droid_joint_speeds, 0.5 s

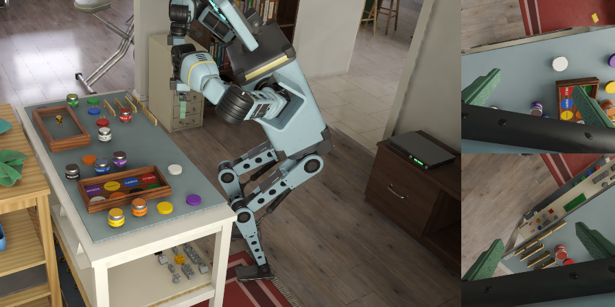R joints 152 33 -90 110 -60 97 -102, 416 -116 272, 0 0 -100, 0 100 0, 110. L joints 150 53 -93 118 114 -99 66, 417 237 237, 0 0 -100, 0 100 0, 110. Torso joints 347. Base. Camera 538 1850 1072, -17 -83 -53, -99 14 9

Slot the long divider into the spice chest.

[0.01, -0.01, 0.00, 0.01, 0.01, 0.00, 0.02, 0.00, 0.00, 0.02, 0.00, 0.02, 0.00, 0.00, 0.00, 0.00, 0.000, 0.205, -0.115, -0.198]
